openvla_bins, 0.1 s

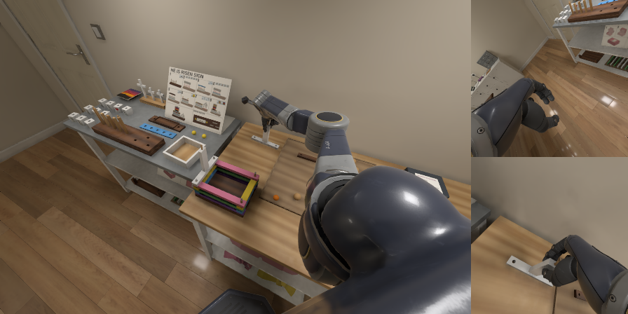R 161 -147 904, 0 69 72, 57 -59 56, 9, tips 14 32 124, 23 56 125, 6 57 125, -10 40 63, -21 39 56. L -538 292 274, 0 69 72, 70 52 -49, 32, tips 15 -23 124, 23 -70 125, 7 -70 125, -10 -40 66, -22 -39 59. Base. Head -34 46. Camera 651, 0 -69 -72

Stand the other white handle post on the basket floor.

127 127 123 128 126 126 0 128 128 128 128 128 128 128 128 128 128 128 128 128 128 127 128 128 128 128 128 128 86 128 128 128 128 128 128 128 128 128 128 128 128 128 128 128 128 128 128 128 128
